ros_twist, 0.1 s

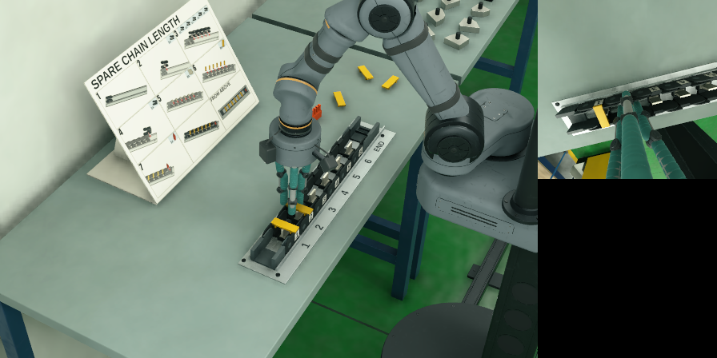R 383 251 44, 2 0 -100, 49 -87 1, 21. Base. Camera -219 1397 1272, 37 -65 -67, -87 -49 0

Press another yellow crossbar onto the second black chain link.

twist: {linear: {x: 0.000, y: 0.000, z: 0.010}, angular: {x: 0.00, y: 0.00, z: 0.00}}
gripper: {position: 0.036}
cmd_vel: {linear: {x: 0.000, y: 0.000}, angular: {z: 0.00}}
